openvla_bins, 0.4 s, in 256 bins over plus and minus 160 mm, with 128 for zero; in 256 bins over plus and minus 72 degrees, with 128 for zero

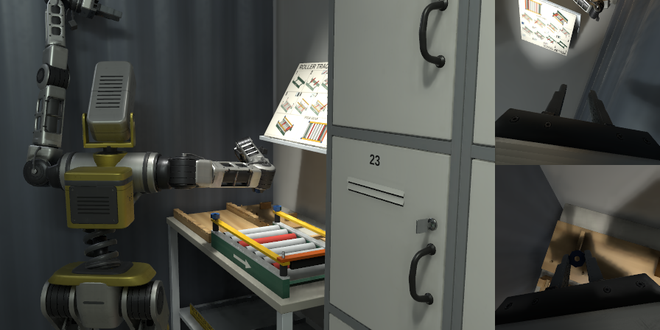R 42 97 2210, 25 82 51, 83 8 -55, 27. L -446 -511 1867, 90 22 38, -38 -2 92, 41. Camera 551, -1 -99 -16

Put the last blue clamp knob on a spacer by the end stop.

113 123 52 128 126 127 1 128 128 128 128 128 128 94
